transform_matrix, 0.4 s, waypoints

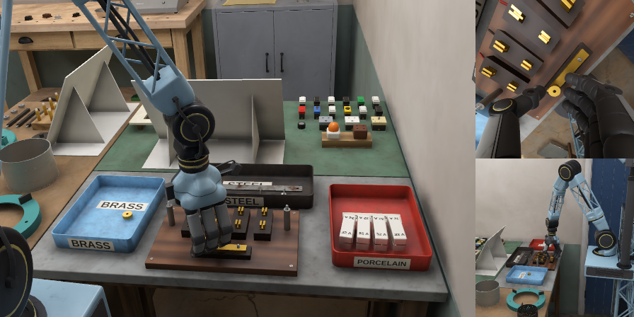R 462 -183 51, 0 0 -100, -78 -62 0, 33, tips 0 -29 176, 30 27 178, 0 27 179, -30 27 178. Camera -278 -450 686, 84 20 -50, 20 -98 -6
matrix: 0.622 -0.783 -0.001 0.462 -0.783 -0.622 0.003 -0.183 -0.003 -0.002 -1.000 0.051; gripper: 0.033; thumb: 0.000 -0.029 0.176; index: 0.030 0.027 0.178; middle: 0.000 0.027 0.179; ring: -0.030 0.027 0.178

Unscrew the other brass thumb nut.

matrix: -0.203 -0.979 0.000 0.462 -0.979 0.203 0.003 -0.182 -0.003 0.001 -1.000 0.050; thumb: 0.000 -0.029 0.175; index: 0.030 0.026 0.178; middle: 0.000 0.027 0.178; ring: -0.030 0.026 0.178
